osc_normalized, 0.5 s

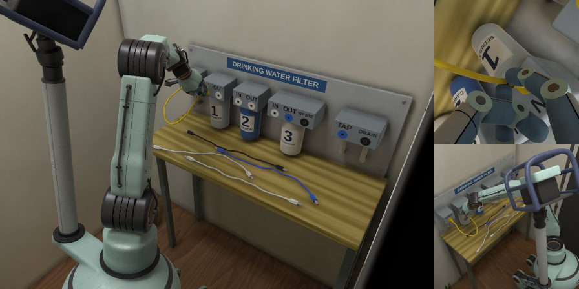R 558 215 200, 60 0 -80, 80 1 60, 16, tips 0 28 101, 10 2 148, -9 2 147. Base. Camera -407 -548 821, 66 47 -58, 57 -82 -1

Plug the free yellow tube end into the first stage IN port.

[-0.064, 0.005, -0.009, 0.000, 0.000, 0.000, 0.96, 0.000, 0.001, 0.004, -0.014, -0.069, -0.031, 0.031, -0.075, -0.038, 0.002, 0.000, -0.001]
